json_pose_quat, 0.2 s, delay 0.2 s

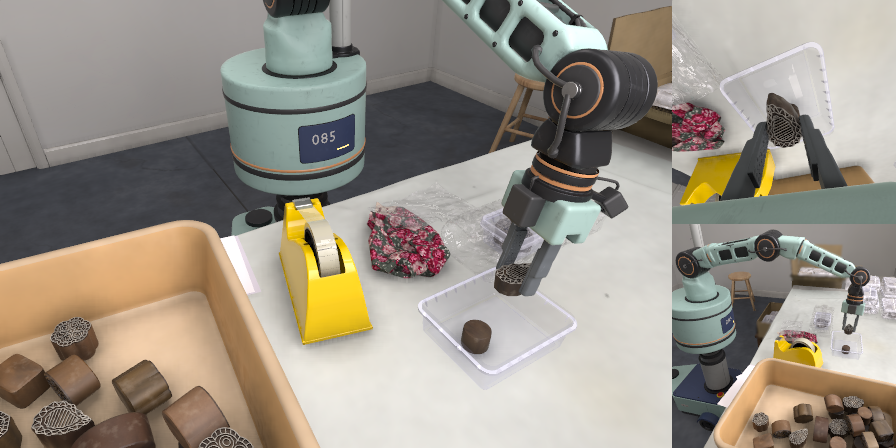R 781 -103 83, -3 -20 -98, 98 -17 1, 33. Camera 1056 -501 473, -71 41 -57, 51 86 -1
{"arm": {"position": [0.781, -0.103, 0.083], "rotation": [0.069, 0.763, 0.639, -0.077], "gripper": 0.033}}

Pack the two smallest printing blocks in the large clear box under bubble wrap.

{"arm": {"position": [0.781, -0.106, 0.028], "gripper": 0.001}}
